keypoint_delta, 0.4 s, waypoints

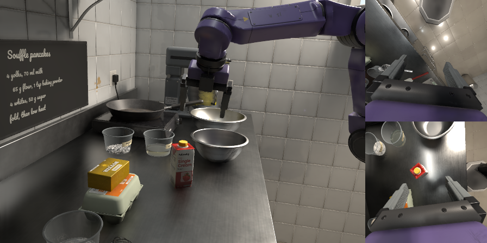R 63 166 740, -3 92 38, 99 8 -12, 94. L 318 69 362, 0 100 0, 57 0 -82, 94. Camera 1320, 2 27 96, 100 -6 0

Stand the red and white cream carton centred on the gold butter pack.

R487616510468488480457469584 L500500500
